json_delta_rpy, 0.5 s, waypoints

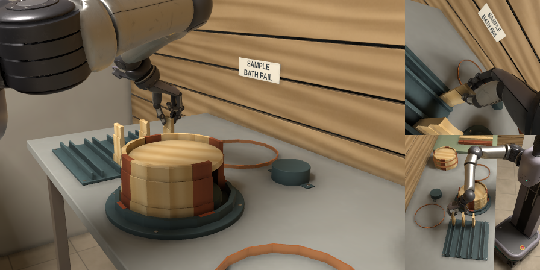R 607 -146 108, 5 -5 -100, 71 -70 7, 12, tips 13 27 105, 20 52 106, 5 52 106, -8 34 55. Base. Camera -383 -457 380, 93 21 -29, 22 -98 0

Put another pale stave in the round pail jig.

{"arm": {"position": {"x": 0.0, "y": -0.1, "z": -1.5}, "rotation": {"roll": -0.1, "pitch": -0.3, "yaw": 0.0}, "grip": 0.00, "thumb": {"thumb_x": 0.0, "thumb_y": 7.5, "thumb_z": -1.5}, "index": {"index_x": -0.6, "index_y": -6.4, "index_z": -0.9}, "middle": {"middle_x": 0.1, "middle_y": -6.2, "middle_z": -1.1}, "ring": {"ring_x": 0.0, "ring_y": 0.0, "ring_z": -0.4}}, "base": {"forward": 0.1, "left": 0.1, "turn_left": 0.0}}
